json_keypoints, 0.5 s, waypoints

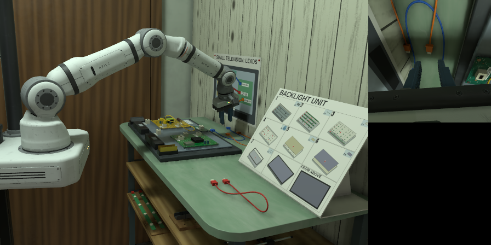R 750 366 75, 16 35 -92, -93 -25 -26, 30. Base. Camera 330 -1092 426, 15 96 -24, 99 -15 2
{"arm": {"points": [730.5, 323.9, 186.4, 772.9, 371.8, 81.9, 726.3, 359.2, 69.1]}, "base": [0.0, 0.0, 0.000]}

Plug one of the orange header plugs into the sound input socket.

{"arm": {"points": [743.0, 299.2, 170.8, 770.8, 356.5, 66.1, 720.9, 359.3, 66.3]}}
